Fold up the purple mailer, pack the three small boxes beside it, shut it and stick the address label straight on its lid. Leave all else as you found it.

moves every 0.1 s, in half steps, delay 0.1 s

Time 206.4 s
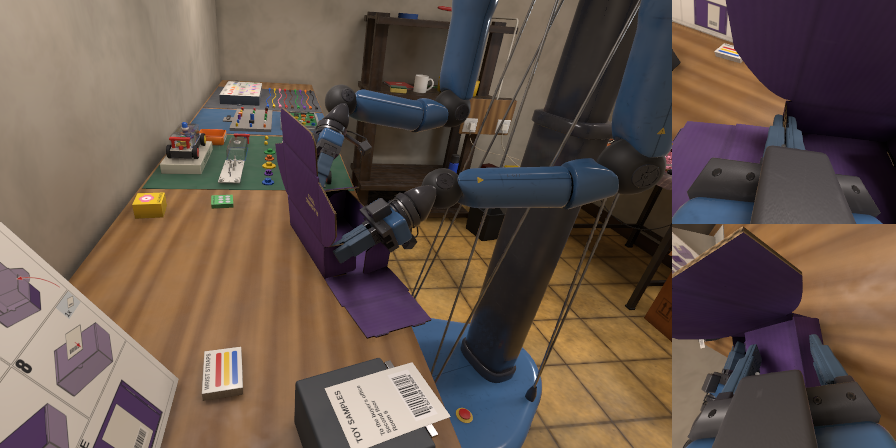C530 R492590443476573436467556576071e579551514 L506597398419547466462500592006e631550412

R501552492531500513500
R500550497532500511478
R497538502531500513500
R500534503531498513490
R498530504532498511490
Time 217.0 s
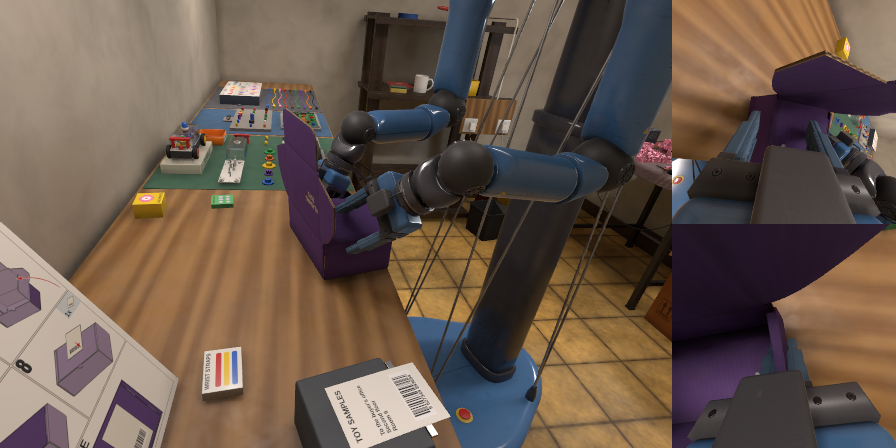C530 R490607447458589481461501592013e575551511 L509586401435569532469438572071e621551414

L491550521475500488492
L495552511469502487500
L500548503468502486478
L502540499468500486500
L501536502470500485490
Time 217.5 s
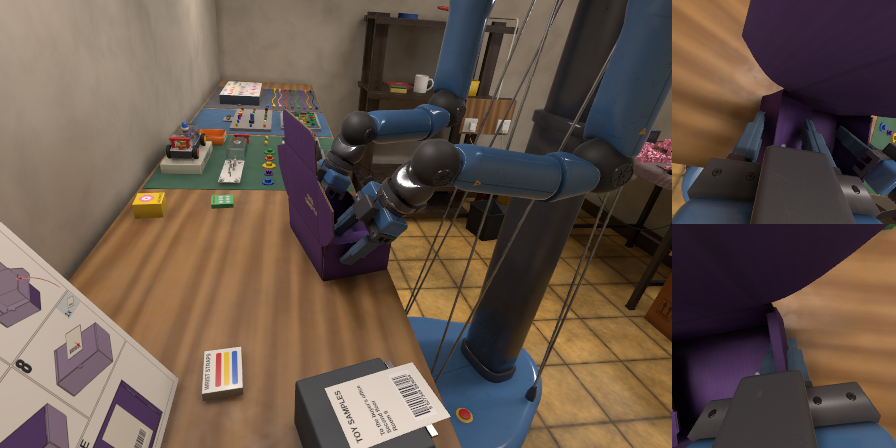C530 R490607448457589482461500592013e575551511 L509598403444582509464465586050e619551413

L502534496470500485490
L503528493471500486490
L503520490474502487477
L504512488479500491490
R499502496 L505508489485500493490
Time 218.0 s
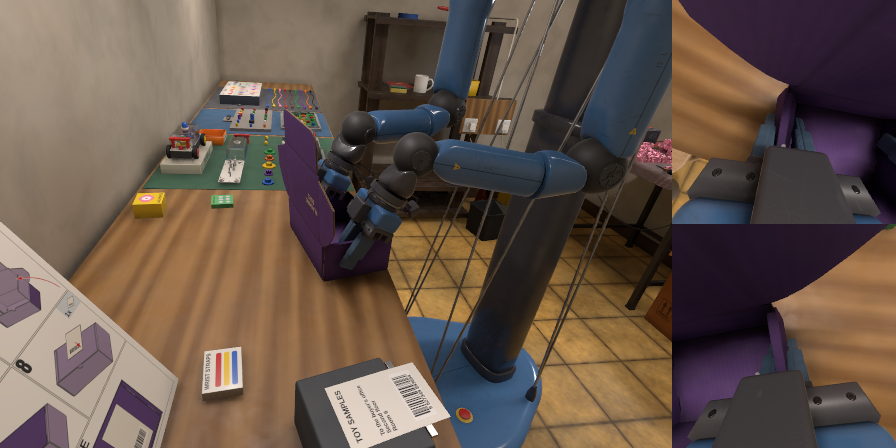C530 R490607448457589482461500592013e575551511 L510602401454588486461494592026e616551413

L505508487490500492490
L505508487493500493490
hold
L505508489492498496490
L504508492492498496490
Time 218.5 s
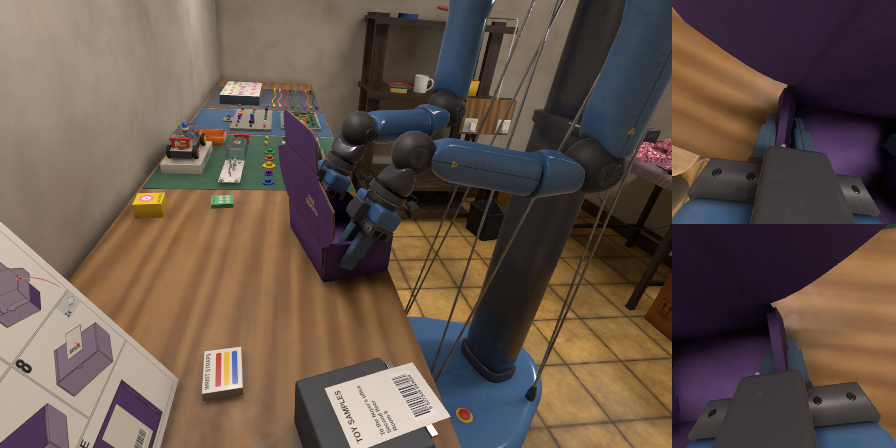C530 R490607447457589482461500592013e575551511 L510602400455588484462497592024e616551413

L504508492494498495490
L504506492
L504500492
L504496492
L501498494495500496490
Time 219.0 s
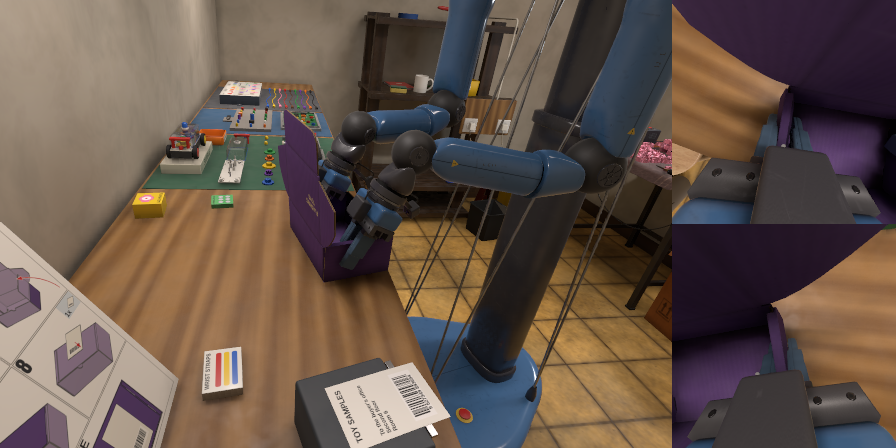C530 R490607447458589481461501592013e575551511 L510601399455588483461498592019e616551413

L502500496495500496490
L502502496496498498491
L500504497496498498492
L500502497496500498492
L502500499496500498492
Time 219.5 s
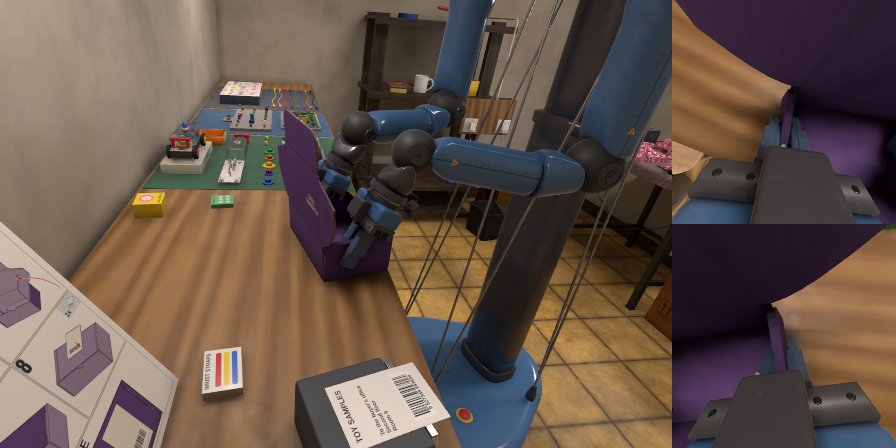C530 R490607447457589482461500592013e575551511 L510601399456588483461498592015e616551413

L502502499
hold
L500500500
L500496500
hold
hold
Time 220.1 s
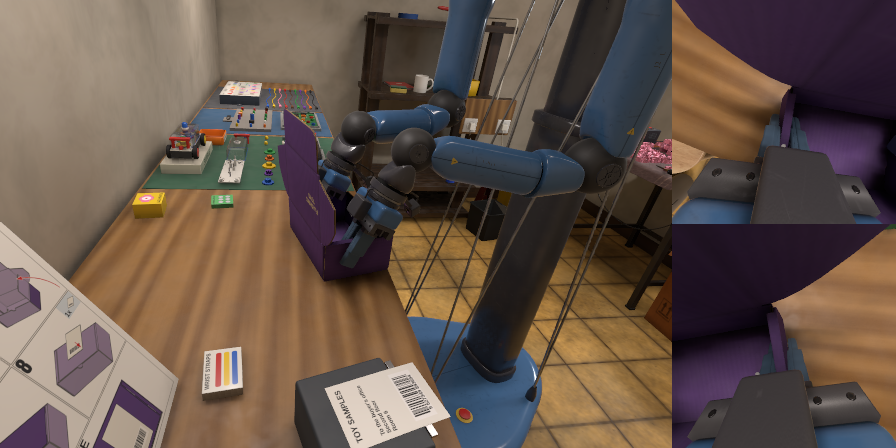C530 R490607447458589481461501592013e575551511 L510601399456588482461499592015e616551413

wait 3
L500498500
L500496500
L500496500
hold
hold
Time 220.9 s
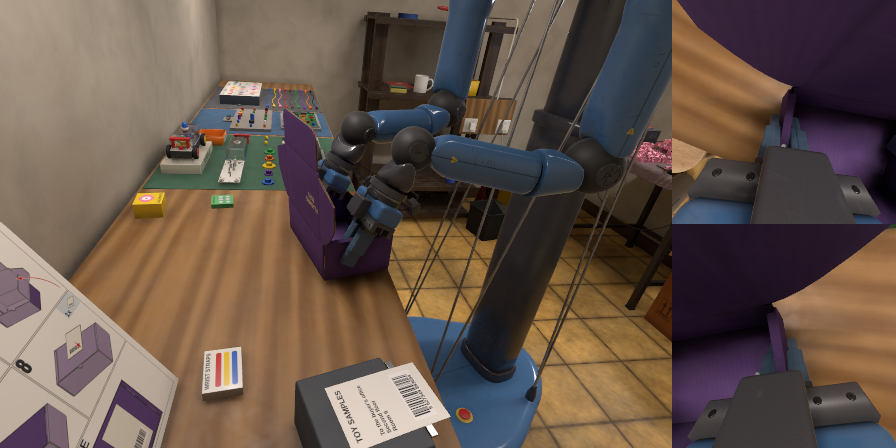C530 R490607447458589481461501592013e575551511 L510601399456588482461500592014e616551413

hold
hold
L500508500499500498509
L500516500
L500522500
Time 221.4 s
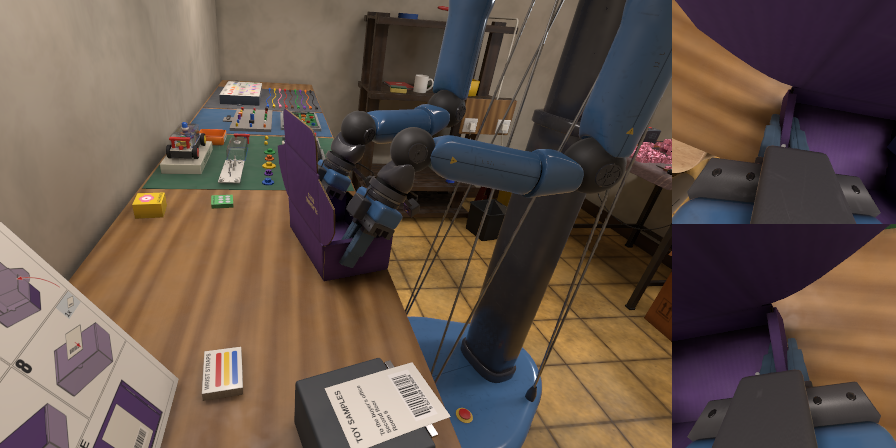C530 R490607447457589482461500592013e575551511 L510602399456588482461499592014e616551413

L500524500
L500520500500500500509
L500514500
hold
hold
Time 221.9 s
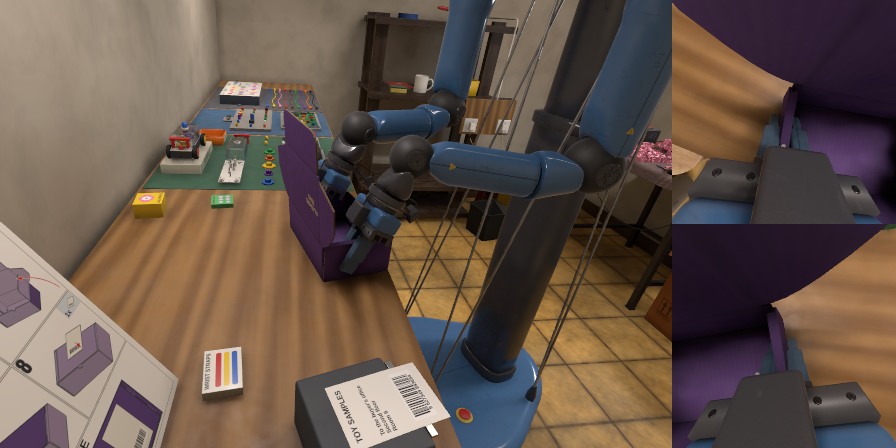C530 R490607447457589482461500592013e575551511 L510604399456588482461500592016e616551413

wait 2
L500504500499500498490
hold
L500500500
L500496500
L500496500500500500493
L500498500500500500494
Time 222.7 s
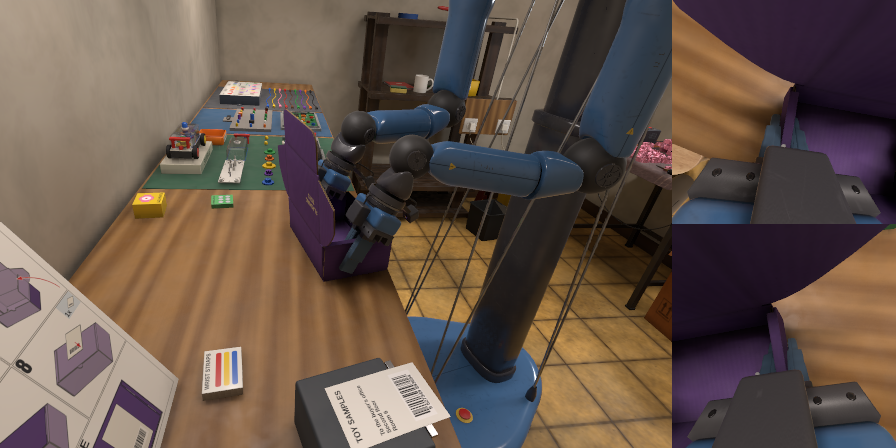C530 R490607447457589482461500592013e575551511 L510604399457588481461500592013e616551413

L498498501500500500494
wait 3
L500500500
hold
hold
R499496498500498503507 L500506500500500500507
R499494498 L500514500
R500502497 L501520502
R500514497498498501500 L501530502
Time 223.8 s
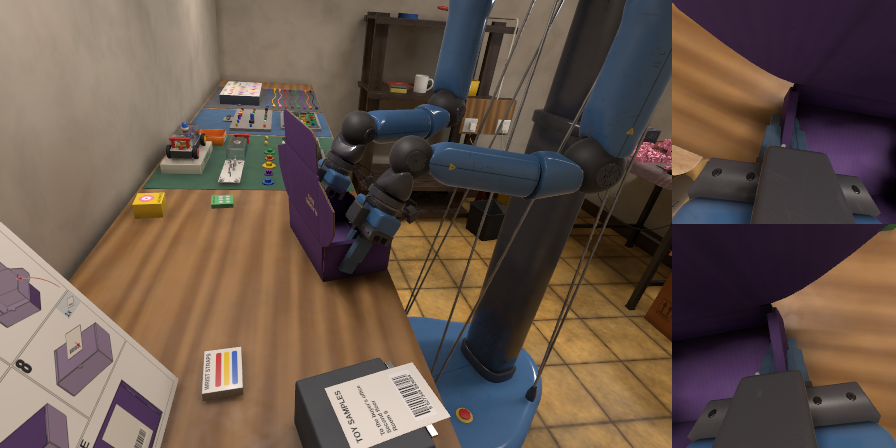C530 R490607447457589482461500592013e575551511 L510605399456588482461500592013e616551413

R499522498498498501507 L503538500502500499507
R499532498 L501540502502500499500
R499534498 L500538500
R500534500498500501507
hold
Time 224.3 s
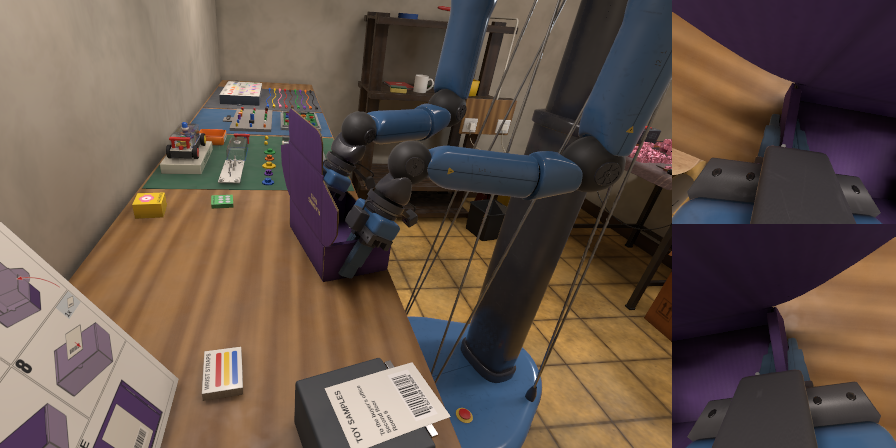C530 R490607447457589482461500592014e574551510 L511607399458589482461500592014e614551413

hold
hold
hold
hold
R499530498 L499530498
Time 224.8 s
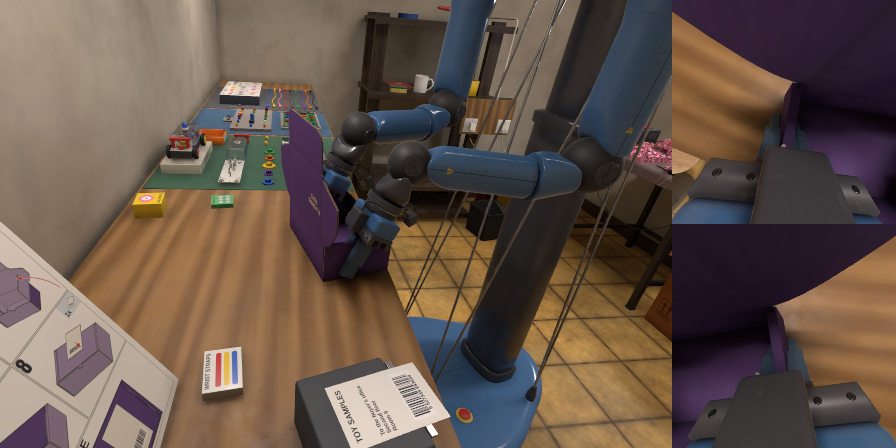C530 R490607447458589482461500592014e574551510 L511607399458589482461500592014e614551413

R499516498 L499516498
R496502498 L495502496
R480500489 L480498489
R463500479 L463500482
R460502477 L458502478
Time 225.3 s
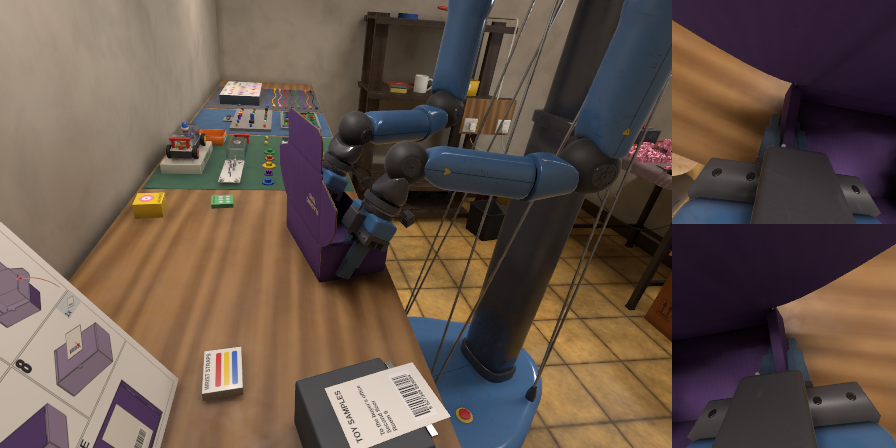C530 R487607445457589482461500592014e572551509 L507607397457589482461500592014e612552412

R457502477 L455502478
R456502475 L455502478
R457502477 L455502478
R457502477 L458502478
R457502477 L458502478
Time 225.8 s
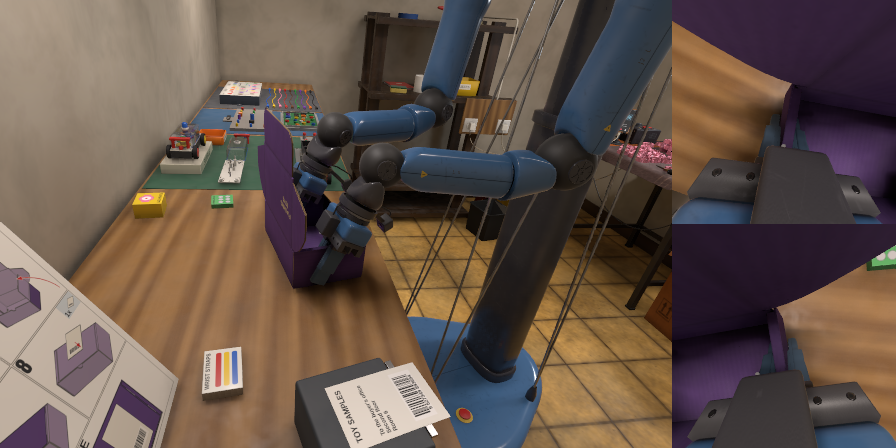C530 R475607439457588482461500592014e562550501 L496607391457589482461500592014e600550411

R457502477 L458502478
R460502477 L458502478
R465504481 L463504482
R470504485 L470504485
R479502488 L478502489
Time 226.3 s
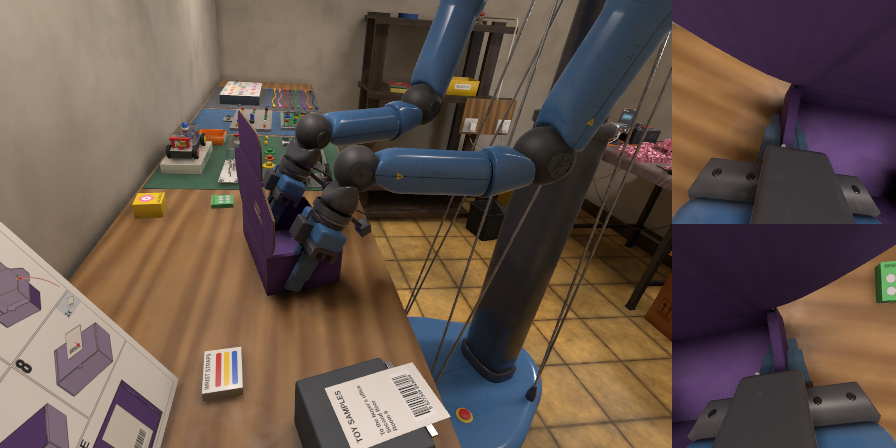C530 R465607434457589482461500592014e553546494 L486607386457589482461500592014e589547408

R487502492498498501522 L485502493498500501522
hold
hold
R499502498500500503500
hold
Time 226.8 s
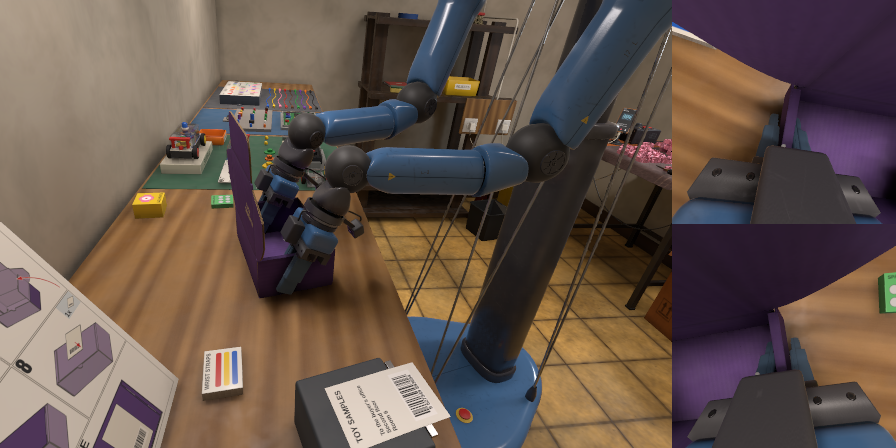C530 R464607433457588481461500592035e551546493 L484607385457589482461500592032e587546408

hold
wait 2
R502504503 L500504503 B500500501
R505504511 L501504509 B502500503
R508504521500502500500 L503504518500502500500 B505500507
R511504529500504500500 L505504525500504500500 B508500510
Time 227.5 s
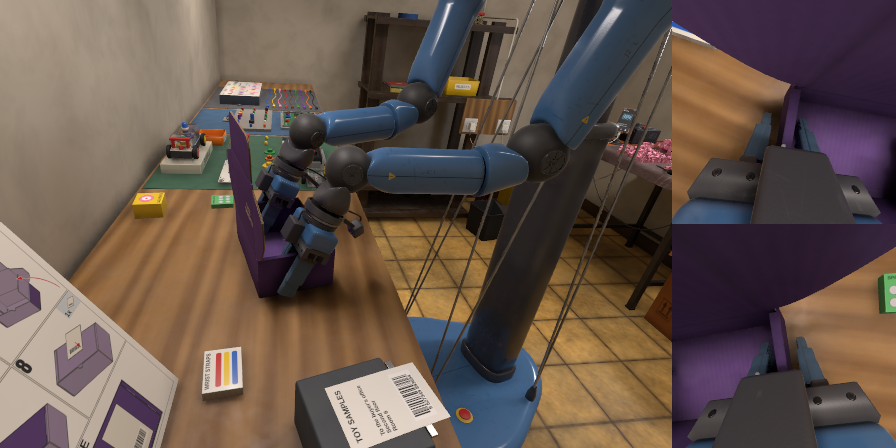C530 R464607433457588481460500592036e551546493 L484607385457588481461500592036e587546408

R512504535500506500500 L504504531500506500500 B510500513
R515504540500508500500 L505504535500506500500 B512499515
R515504545501508502500 L506504539499506503500 B514499517
R517504549501508502500 L506504543499508503500 B515499518
R517504551500508500500 L507504545500508500500 B515500519
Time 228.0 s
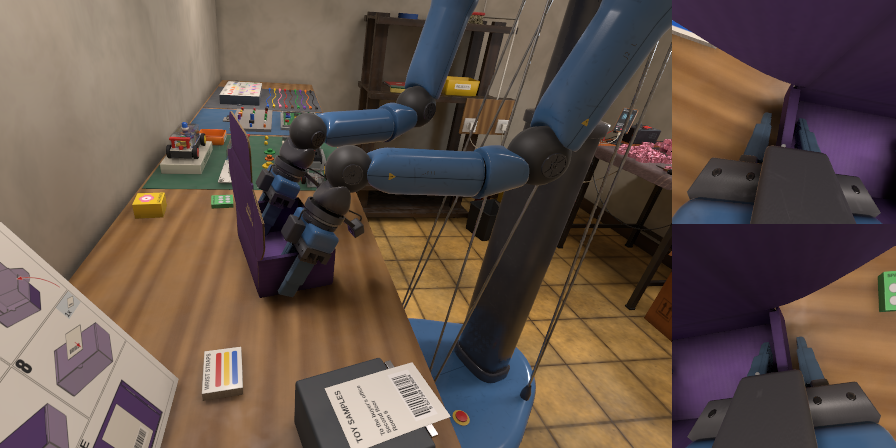C530 R464607433457588481460500592036e551549494 L484607385457588482461500592036e588548407

R517504548500508500500 L507504543500508500500 B514500518
R515504547499508503500 L507504540500508500500 B513499517
R515504542499506503500 L506504536500506500500 B512499516
R514504538500506500500 L506504531500506500500 B511499514
R511504530 L504504525 B509500511
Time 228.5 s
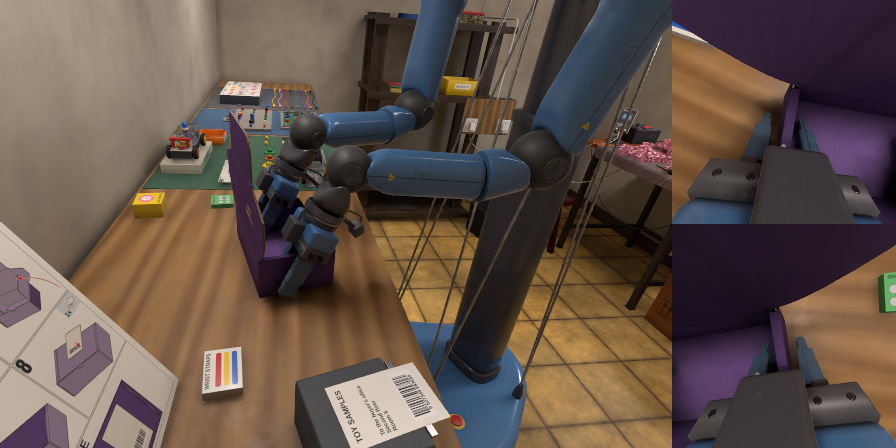C530 R464607433457588481460501592036e550551495 L484607385457588482461500592036e588548405

R506504520501504502500 L502504517500504500500 B506500508
R501504511 L502504508 B503500504
R500504504
hold
hold
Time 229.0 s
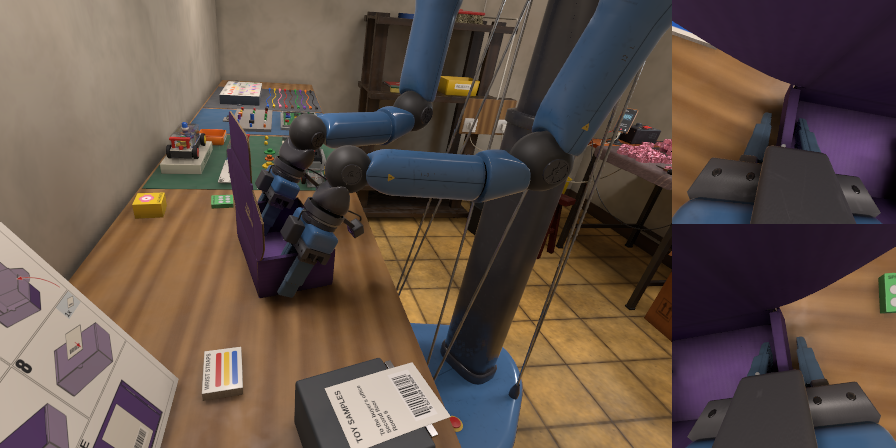C530 R464607433457588481461500592036e550551495 L484607385457589482461500592036e588549405

R520460508500500500500 L518460509
R539418516 L537422515
R547400523 L545406518
R541404529500500500511 L547408517
R509424545502504495500 L537422502500508500500
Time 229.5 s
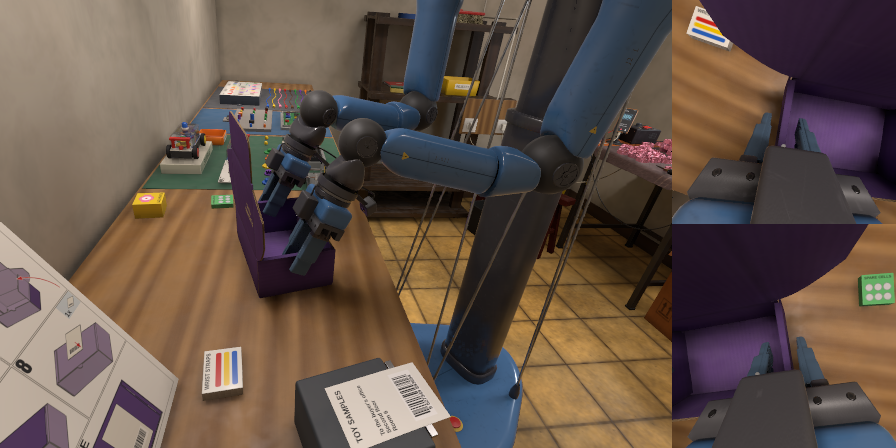C530 R471590437457588481461500592036e556551501 L491591388457588482461500592036e596550406

R469450563504506489522 L524444486500516500503
R437476572506508486500 L512464479498526501500
R423496574506510486534 L502480477496532502500
R421504575506510486500 L500488473497536504500
R421504575506508486519 L502490472499536503500
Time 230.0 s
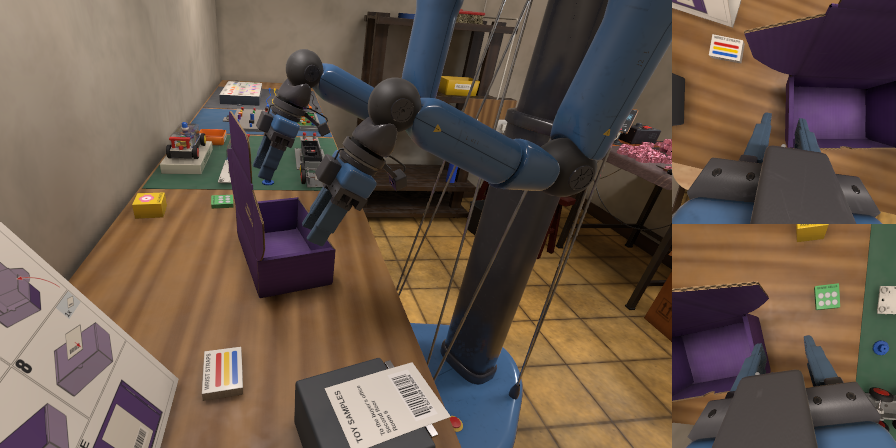C530 R459582454466593487467501594069e546551495 L496579384453588490482501598039e599551404

R421504575506508486500 L501490470499534503500
R428502570505508488500 L500492469497534504503
R456502542504506494500 L499494467497536504500
R485500514 L499494467499536503500
L501494466499536503500
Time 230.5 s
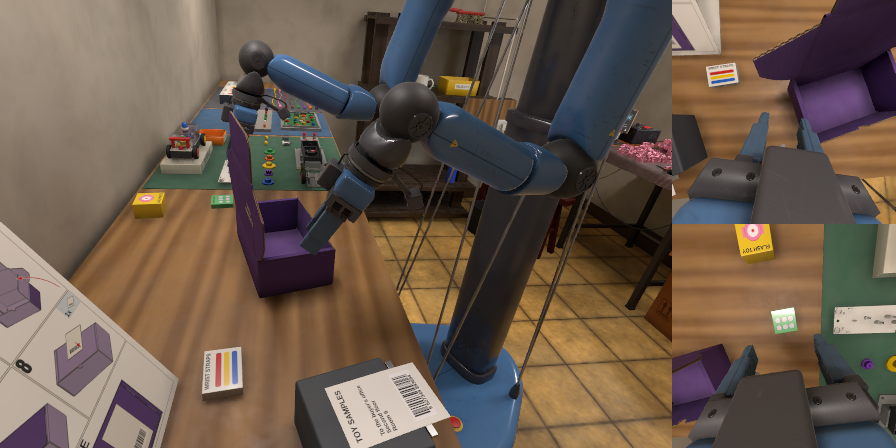C530 R443583470475597492473501596082e532548494 L496577375450586506516502599042e595550400

L501494466496536502503
L498492470496534502500
L495492471499534503500
L490492476499536503500
L487490479497536504500
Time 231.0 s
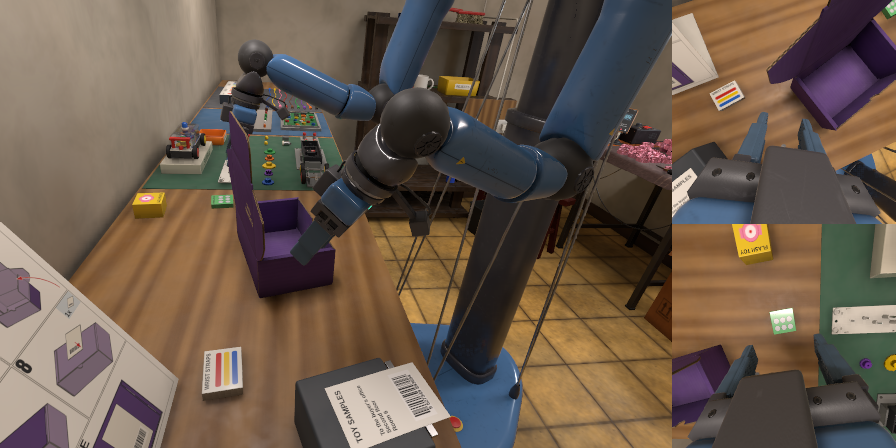C530 R443582470475596493473500596082e532548494 L495575367452585522548504588045e587547393

L485490483496534502500
L483490484498534501500
L480490487499536503500
L479490488499536503500
L479490488497534504500
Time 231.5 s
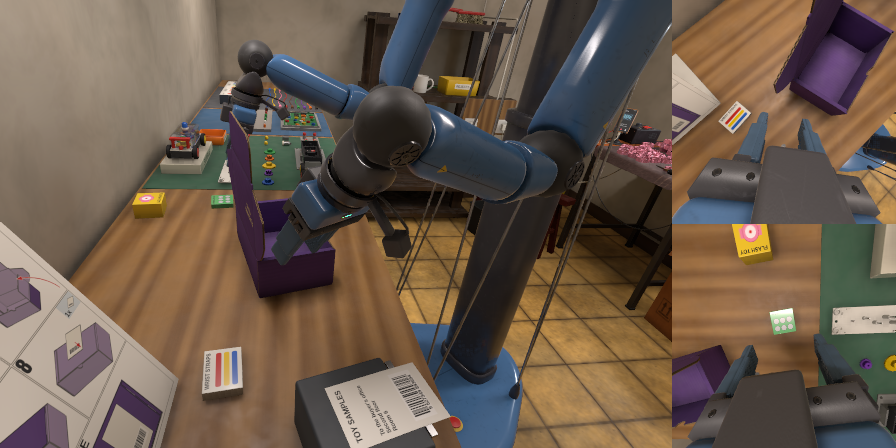C530 R443582470475596493473500596082e532548494 L490573362460584536575507566045e576542384

L479488488497534504500
L477488489499536503500
L479490490498534501500
L488494495498520501500
hold
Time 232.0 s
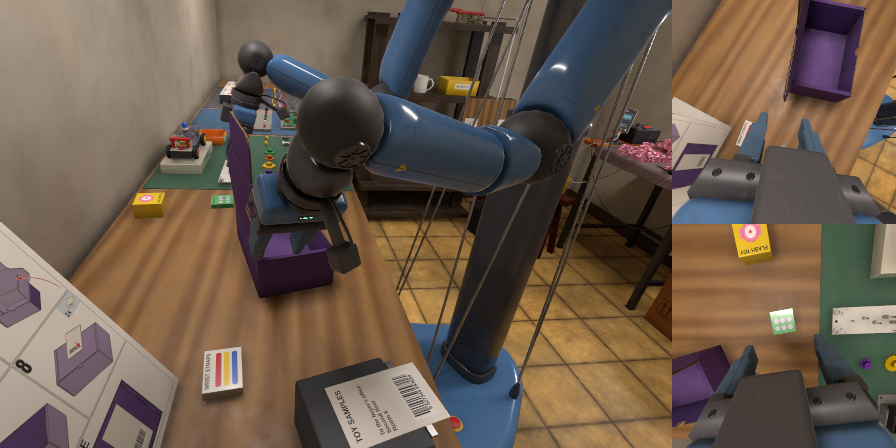C530 R443582470475596493473500596082e532548494 L484570359471584545591510539045e566534377

hold
L502498499
hold
hold
hold
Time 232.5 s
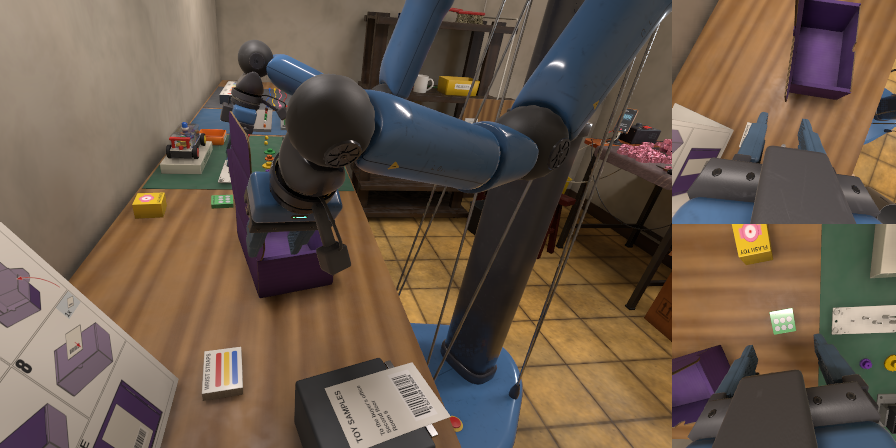C530 R443582470475596493473500596082e532548494 L484570359471584545592510539045e566534377

L499500498
hold
L500500500
hold
hold
R491534496
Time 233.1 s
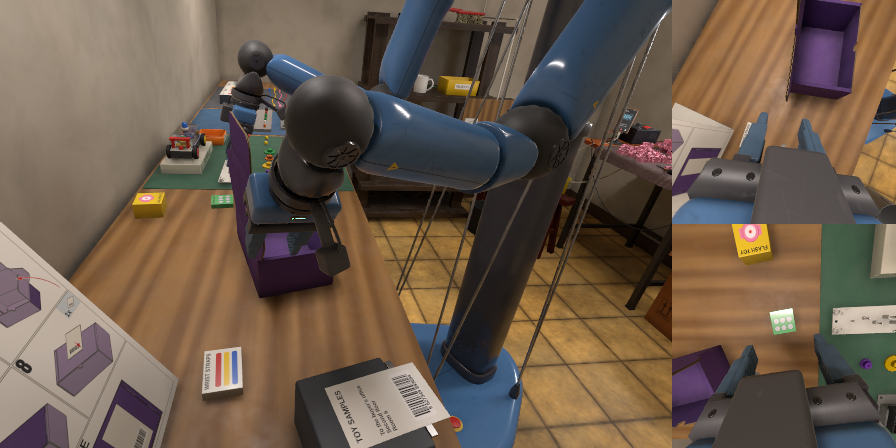C530 R443582470475596493473500596082e532548494 L484570359471584545592510539045e566534377

R483568493
R481580494
R481576494500500500500
R482568496
R485558496
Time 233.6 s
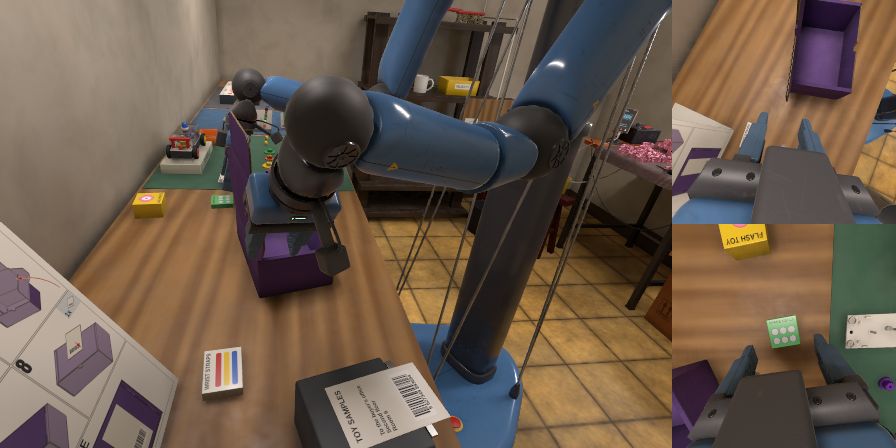C530 R438600468475597493473500596082e530548493 L484570359471584545592510539045e566534377

R492542497
R495524498
R497510499
hold
hold
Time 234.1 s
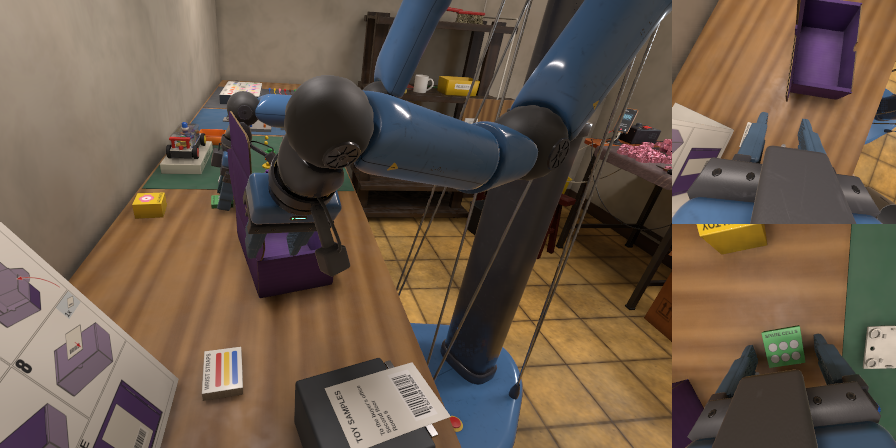C530 R436609468475597493473500596082e528547493 L484570359471584545592510539045e566534377

R500498500500500500497
R500498500500500500497
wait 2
R500500500500500500497
R500500500500500500497
hold
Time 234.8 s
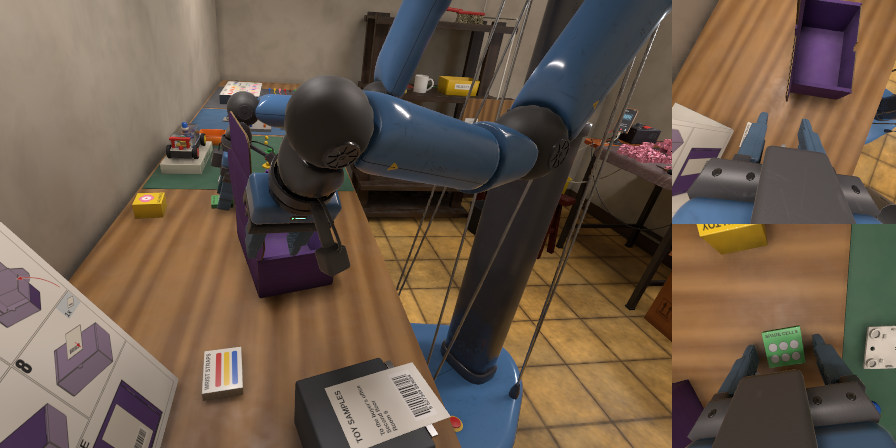C530 R436609468475597493473500596076e528547493 L484570359471584545592510539045e566534377

R500500500500500500497
hold
R500498500500500500497
hold
R501500502500500500497
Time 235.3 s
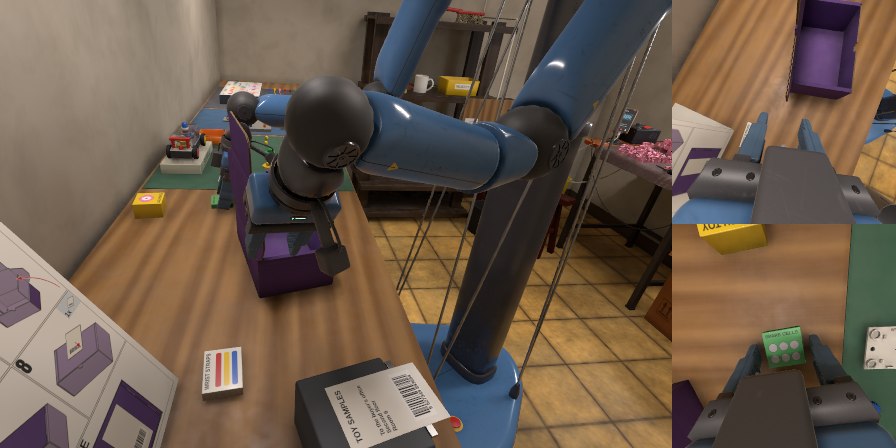C530 R436609468475597493473500596070e528547492 L484570359471584545592510539045e566534377

hold
R502500499500500500497
hold
R500498500500500500497
hold
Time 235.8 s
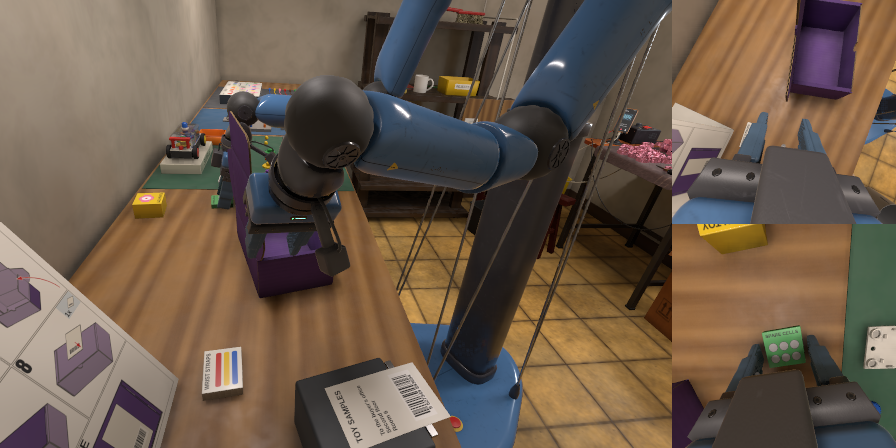C530 R436609468475597493473500596061e528547492 L484570359471584545592510539045e566534377

R500500500500500500497
R500500500
R500498500500500500497
hold
R501500502500500500497
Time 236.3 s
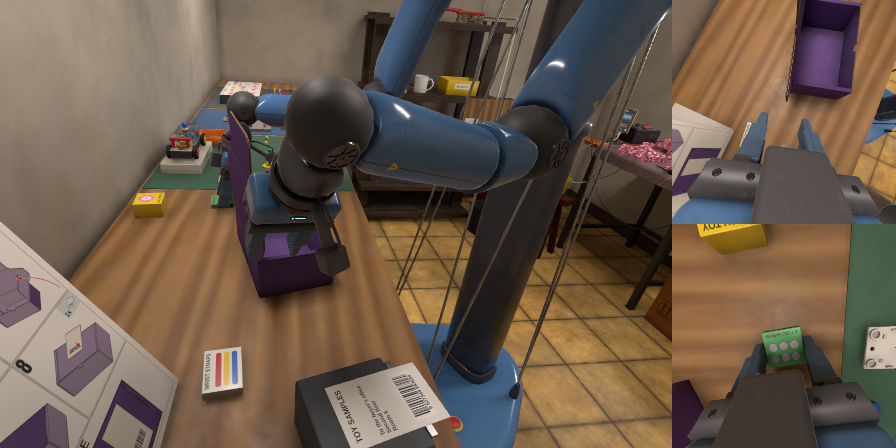C530 R436608468475597493473500596055e528547492 L484570359471584545592510539045e566534377

hold
R500500500500500500497
hold
R500500500500500500497
R500500500500500500497
R500500500500500500497
R500500500500500500497
R500500500500500500497
R500500500500500500497
R503492501500500500497
R505458502500500500497
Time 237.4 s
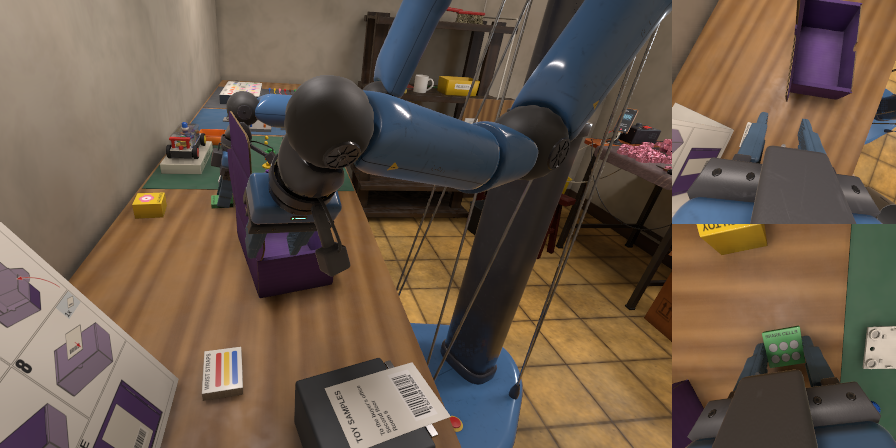C530 R436608468475597493473500596051e528547493 L484570359471584545592510539045e566534377

R510420502500500500497
R514400502500500500497
R521402496500500500497
R538422477500498500497
R554444455499498498497
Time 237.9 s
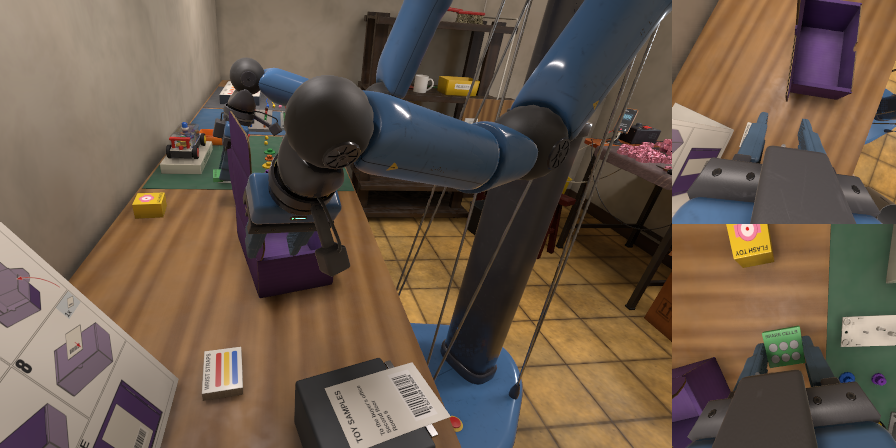C530 R440586467474596493472500596051e531548493 L484570359471584545592510539045e566534377

R566472440501496497497
R570490429502496499497
R570500425500496500497
R566498422500496500497
R555498419499496498497
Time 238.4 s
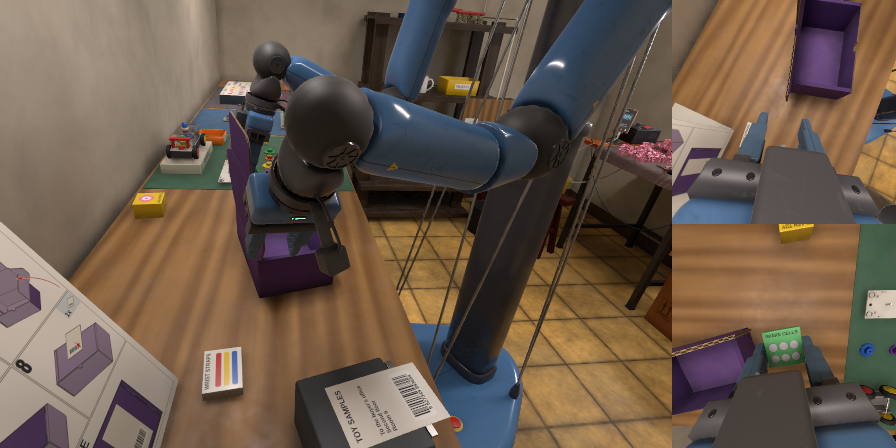C530 R458581449475597492469499595051e540550490 L484570359471584545592510539045e566534377

R546498412499496498497
R539496407500496500497
R532494403498494501497
R530494403497494499497
R530494404499496498497
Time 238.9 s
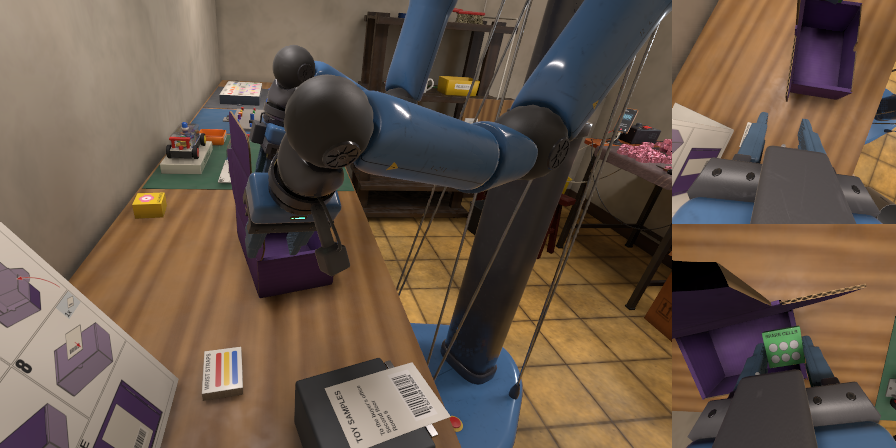C530 R470580424475596491465500594051e538548481 L484570359471584545592510539045e566534377

R530496404500496500497
R530502407498496501497
R524528423497496499497
R516560443
R510584470
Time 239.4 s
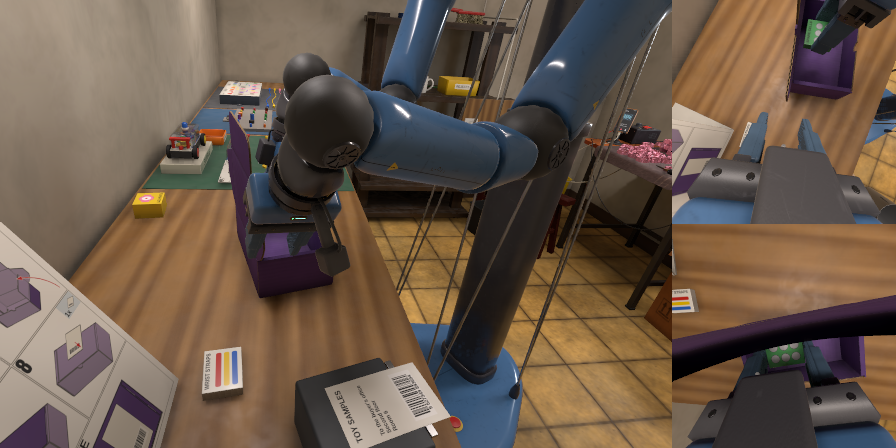C530 R477584400476597490462500593051e535544470 L484570359471584545592510539045e566534377

R503592492
R499584503
R500566504
R499544503
R499526503500500500511
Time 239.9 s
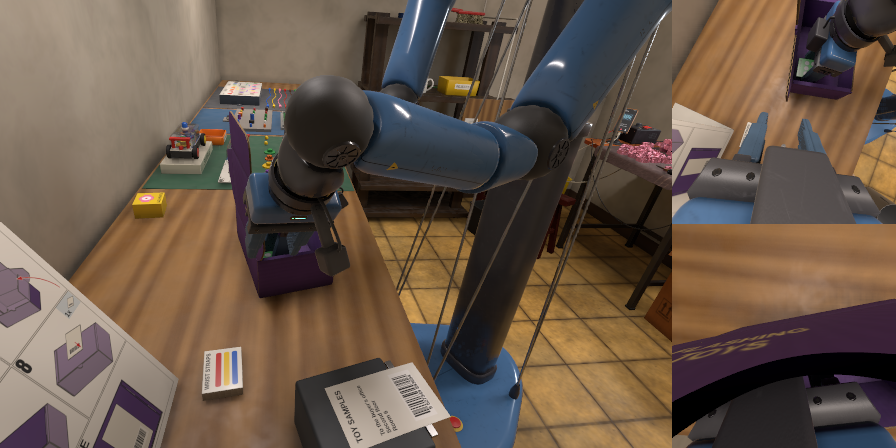C530 R478605398476597490462500593051e536544470 L484570359471584545592510539045e566534377

R501512502
hold
hold
hold
hold
R500456500
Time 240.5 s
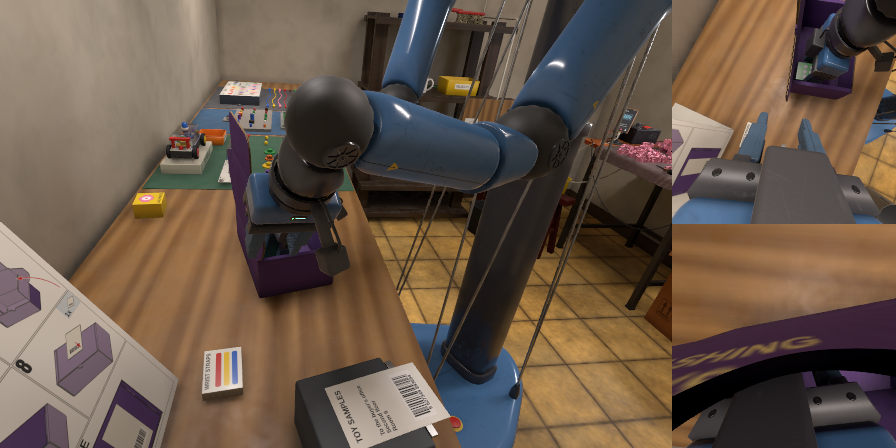C530 R478608398476597490462500593062e536544470 L484570359471584545592510539045e566534377

R500412500
R499396503
R496402511501500502504
R487420536
R476444563500502504508
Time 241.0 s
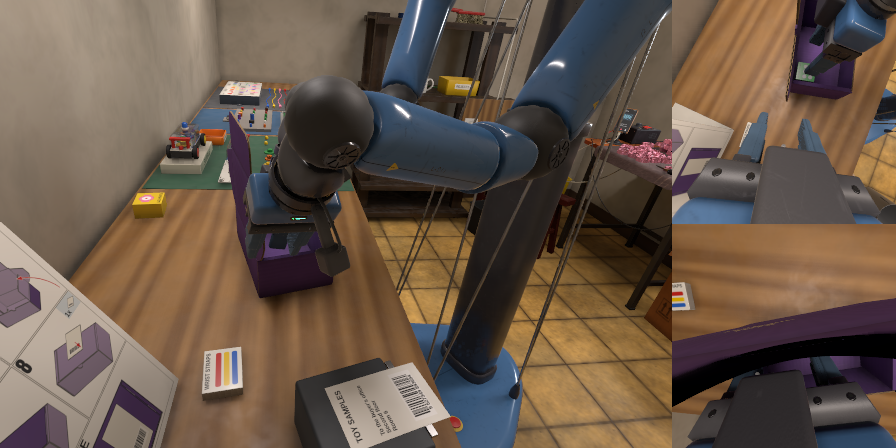C530 R477585400475596490462500592062e535545471 L484570359471584545592510539045e566534377

R469474585498504505500
R467494595498504505507
R466502597499504507500
R466502597499504507505
R467502595499504507500
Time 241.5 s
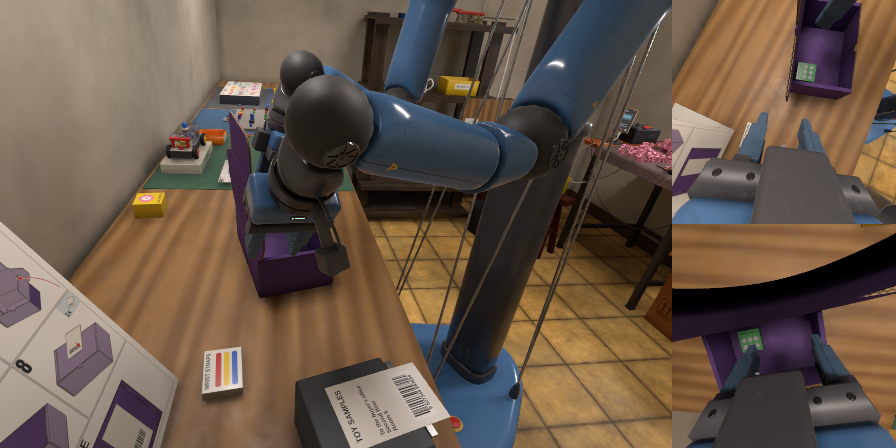C530 R468581424470595489465500594079e540549486 L484570359471584545592510539045e566534377

R467504595499504507504
R467504595499504507500
R465502596499504507504
R462502595499504507500
R460502589498504505503
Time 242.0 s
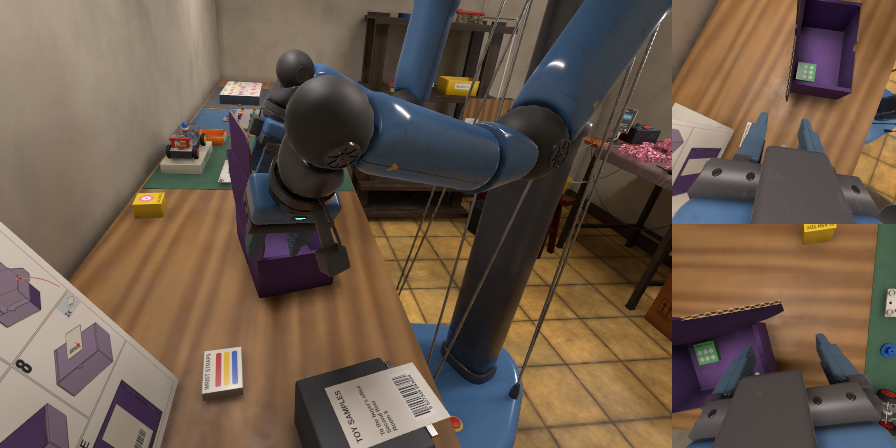C530 R459582450464593488468500595087e547551495 L484570359471584545592510539045e566534377

R440502568497504508500
R420502542498506510500
R408500508499506507500
R402498482499504507500
R399498472499504507500
